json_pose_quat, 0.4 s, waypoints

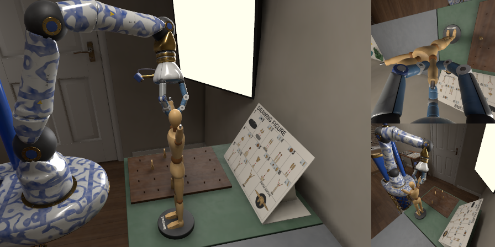R 456 23 418, -1 -47 -88, 58 72 -39, 15, tips 0 -16 145, 14 8 145, -12 7 145. Base. Camera 334 -773 828, 18 85 -49, 98 -21 -2
{"arm": {"position": [0.456, 0.023, 0.418], "rotation": [0.071, 0.296, 0.924, -0.231], "gripper": 0.015, "thumb": [0.000, -0.016, 0.145], "index": [0.014, 0.008, 0.145], "middle": [-0.012, 0.007, 0.145]}, "base": [0.000, 0.000, 0.000]}

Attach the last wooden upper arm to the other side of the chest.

{"arm": {"position": [0.456, 0.021, 0.414], "gripper": 0.000, "thumb": [0.000, -0.008, 0.141], "index": [0.002, 0.002, 0.139], "middle": [0.001, 0.001, 0.138]}}
